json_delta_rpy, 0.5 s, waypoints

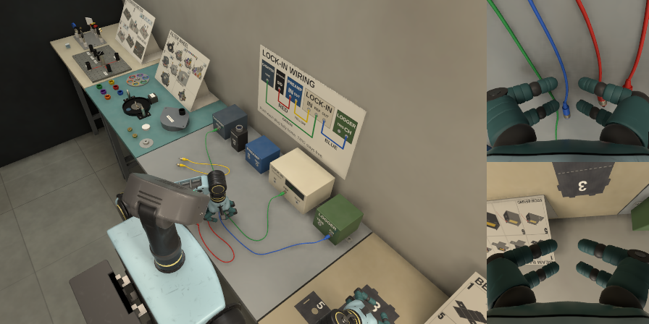R 475 -330 195, 81 -12 -57, 14 99 0, 24, tips 19 -20 109, 19 20 109, -19 19 109, -19 -20 109. L 370 306 12, 0 1 -100, -93 37 0, 24, tips 19 20 109, 19 -20 109, -19 -19 109, -19 20 109. Base. Camera -55 -415 1194, 42 56 -72, 80 -60 0

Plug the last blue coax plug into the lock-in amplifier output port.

{"right": {"position": {"x": 0.0, "y": 0.1, "z": -0.1}, "rotation": {"roll": -0.1, "pitch": 0.0, "yaw": 0.0}, "grip": 0.22, "thumb": {"thumb_x": 0.0, "thumb_y": -0.5, "thumb_z": -0.2}, "index": {"index_x": 0.0, "index_y": 0.1, "index_z": 0.1}, "middle": {"middle_x": 0.0, "middle_y": 0.6, "middle_z": 0.1}, "ring": {"ring_x": 0.0, "ring_y": 0.1, "ring_z": 0.1}}, "left": {"position": {"x": 1.7, "y": 3.8, "z": -18.6}, "rotation": {"roll": -0.2, "pitch": -0.2, "yaw": 0.0}, "grip": 0.22, "thumb": {"thumb_x": 0.0, "thumb_y": 0.5, "thumb_z": -0.5}, "index": {"index_x": 0.0, "index_y": -0.9, "index_z": 0.0}, "middle": {"middle_x": 0.0, "middle_y": -0.7, "middle_z": 0.0}, "ring": {"ring_x": 0.0, "ring_y": 0.3, "ring_z": 0.1}}, "base": {"forward": 0.0, "left": 0.2, "turn_left": 0.0}}
